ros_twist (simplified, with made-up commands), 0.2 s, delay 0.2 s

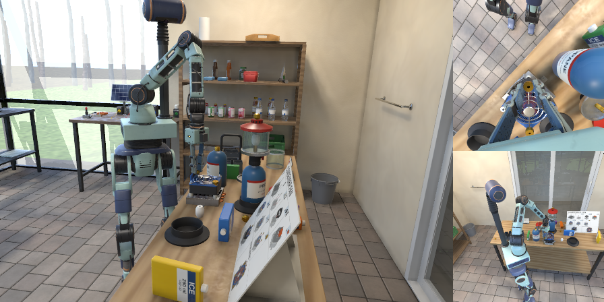R 412 182 124, 0 0 -100, -48 88 0, 24. Base. Camera 1715 -202 573, -90 36 -26, 37 93 3

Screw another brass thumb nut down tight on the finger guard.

twist: {linear: {x: 0.000, y: 0.000, z: 0.000}, angular: {x: -0.01, y: 0.00, z: 2.08}}
gripper: {position: 0.035}
cmd_vel: {linear: {x: 0.000, y: 0.000}, angular: {z: 0.00}}
